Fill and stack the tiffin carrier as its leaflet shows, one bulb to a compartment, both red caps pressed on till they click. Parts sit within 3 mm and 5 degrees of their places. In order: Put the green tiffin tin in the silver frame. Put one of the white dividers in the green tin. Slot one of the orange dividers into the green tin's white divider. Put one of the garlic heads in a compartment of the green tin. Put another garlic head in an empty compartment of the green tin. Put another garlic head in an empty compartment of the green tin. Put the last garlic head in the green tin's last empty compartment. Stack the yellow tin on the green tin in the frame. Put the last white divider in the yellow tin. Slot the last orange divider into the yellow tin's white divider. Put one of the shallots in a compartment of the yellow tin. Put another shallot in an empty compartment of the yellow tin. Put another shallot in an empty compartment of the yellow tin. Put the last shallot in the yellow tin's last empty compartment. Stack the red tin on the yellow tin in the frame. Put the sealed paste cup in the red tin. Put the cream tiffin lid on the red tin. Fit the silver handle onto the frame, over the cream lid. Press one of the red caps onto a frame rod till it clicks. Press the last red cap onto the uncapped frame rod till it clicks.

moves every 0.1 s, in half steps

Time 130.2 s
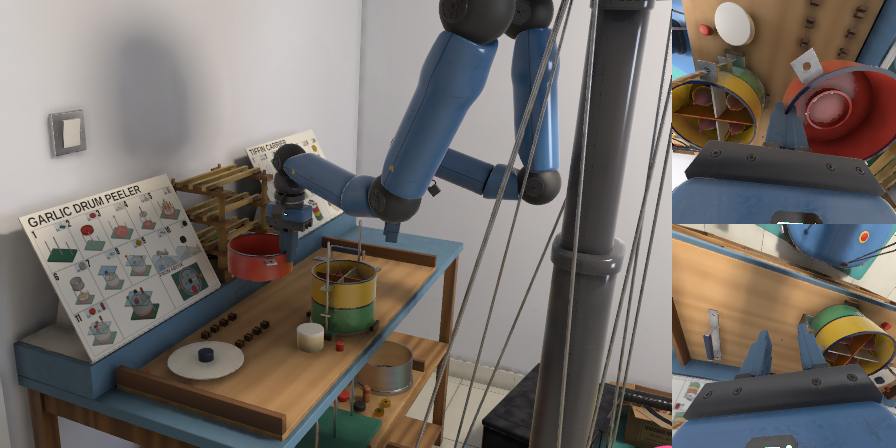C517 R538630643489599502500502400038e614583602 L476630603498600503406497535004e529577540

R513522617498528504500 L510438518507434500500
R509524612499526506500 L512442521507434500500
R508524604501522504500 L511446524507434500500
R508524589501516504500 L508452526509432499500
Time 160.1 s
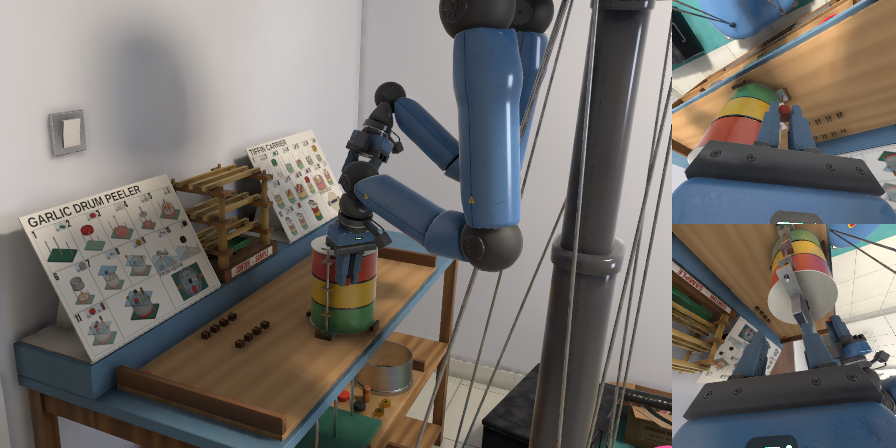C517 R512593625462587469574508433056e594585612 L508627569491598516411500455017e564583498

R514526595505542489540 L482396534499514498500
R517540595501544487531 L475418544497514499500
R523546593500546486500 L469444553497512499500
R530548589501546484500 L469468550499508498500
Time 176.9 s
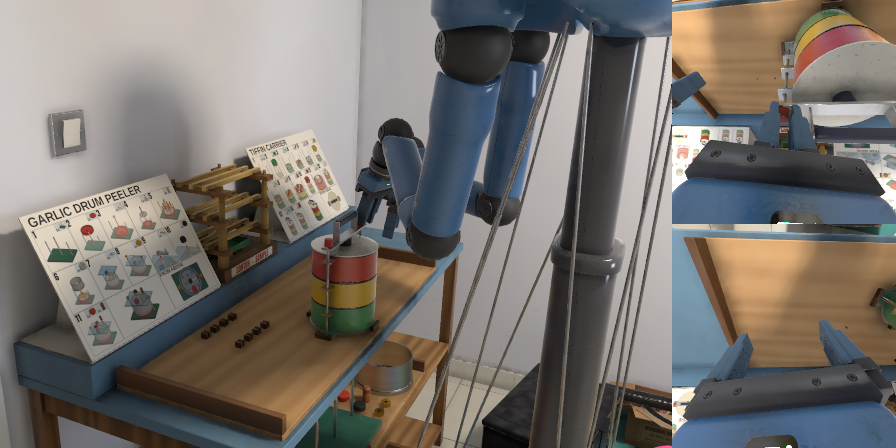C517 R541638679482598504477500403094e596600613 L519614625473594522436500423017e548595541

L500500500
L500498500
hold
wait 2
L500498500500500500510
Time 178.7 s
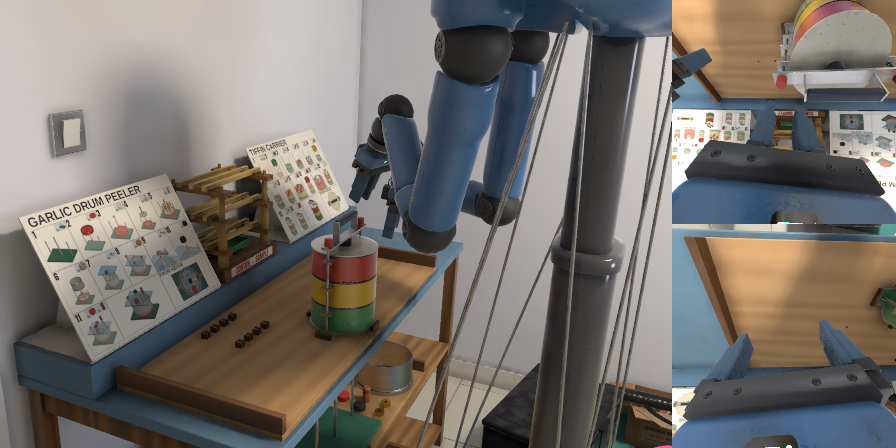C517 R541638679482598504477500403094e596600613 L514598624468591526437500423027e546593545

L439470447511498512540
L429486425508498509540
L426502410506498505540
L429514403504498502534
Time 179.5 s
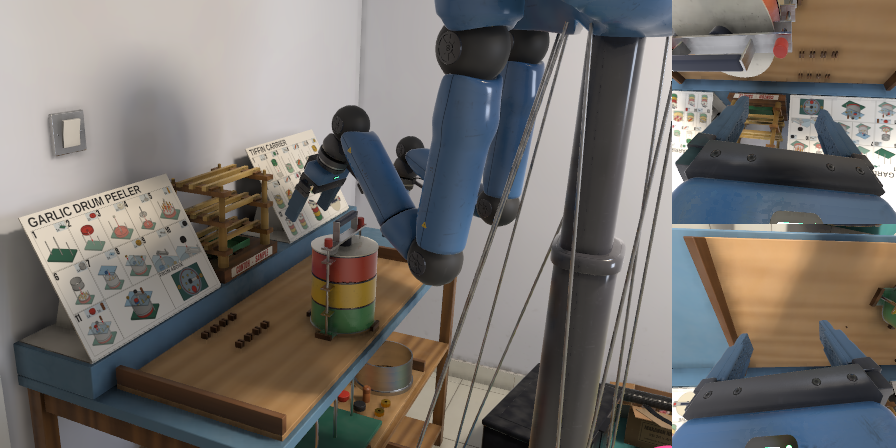C517 R541637679482598504477500403094e596600613 L485599586463587532438502422094e547599519

L444540398497498495500
L447542395494498495500
L452546395493498493500
L460554392492498491500
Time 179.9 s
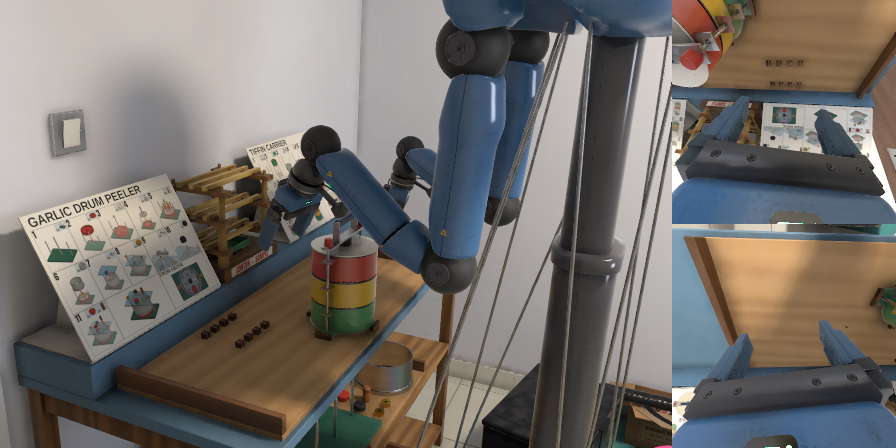C517 R541637679482598504477500403094e596600613 L473608563467590529439503421094e551600513

L470560392488498489500
L480564393485498486500
L488568394484498484500
L492568396485498486500
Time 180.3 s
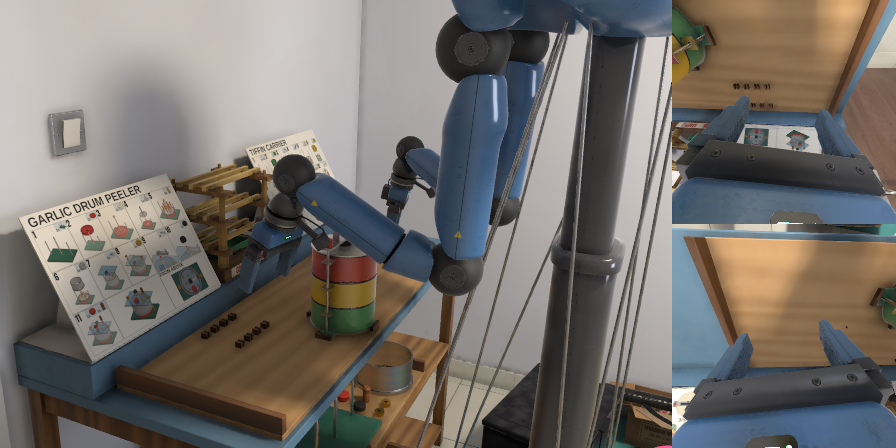C517 R541637679482598504477500403094e596600613 L468621539476595520440502420094e553600512

L491564402486498487500
L488558411488498489500
L485548425492498491500
L485536443493500493500
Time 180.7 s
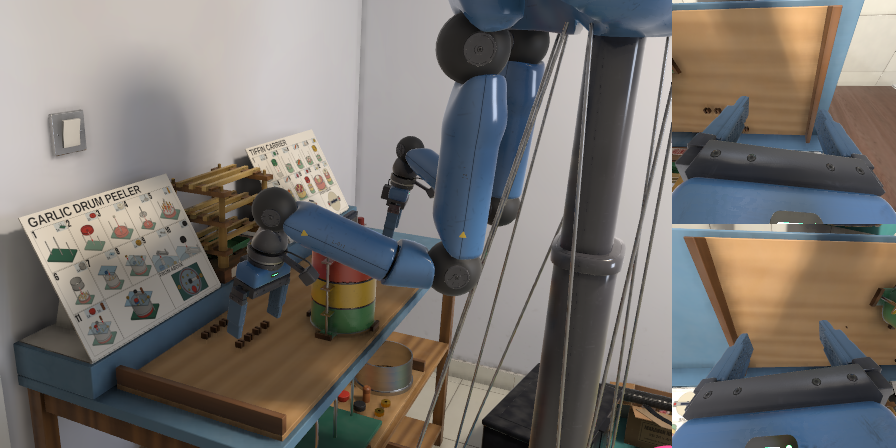C517 R541637679482598504477500403094e596600613 L466633519484598514441501420094e552600512

L487526456
L488518469496500498500
L493512483
L496508491
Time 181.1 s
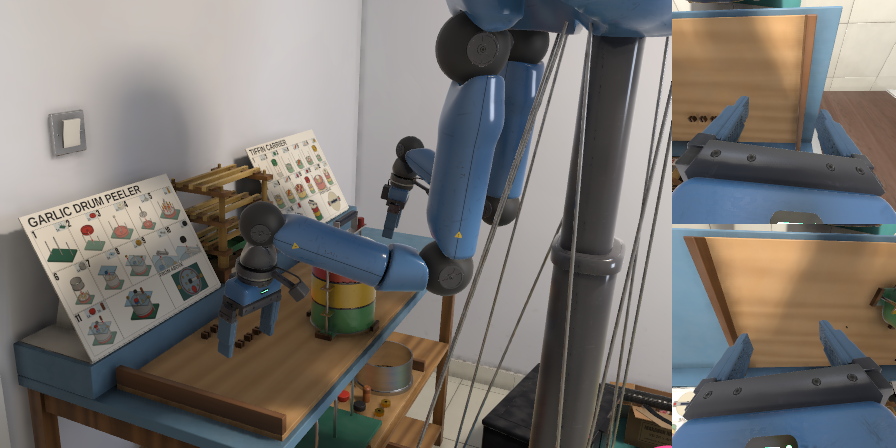C517 R541637679482598504477500403094e596600613 L463637512486598511440501420094e549600512

hold
hold
hold
hold
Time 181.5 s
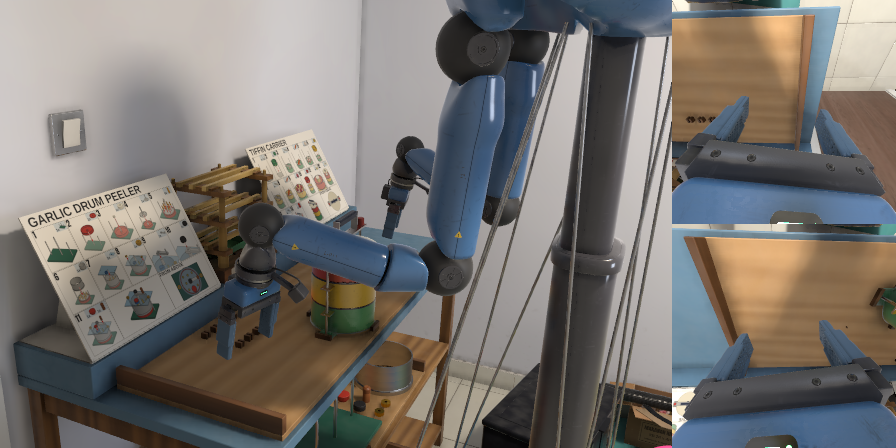C517 R541637679482598504477500403094e596600613 L463638512486598511440500420094e549600511

hold
hold
hold
hold
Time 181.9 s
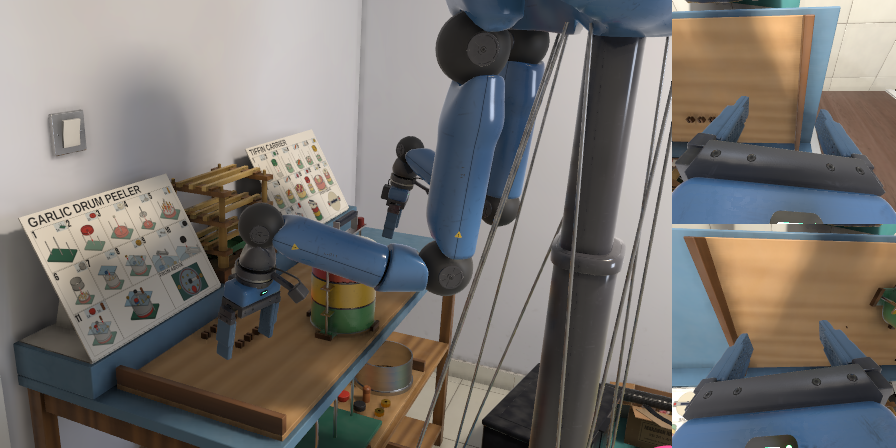C517 R541637679482598504477500403094e596600613 L463638512486598511440500420094e549600511

done
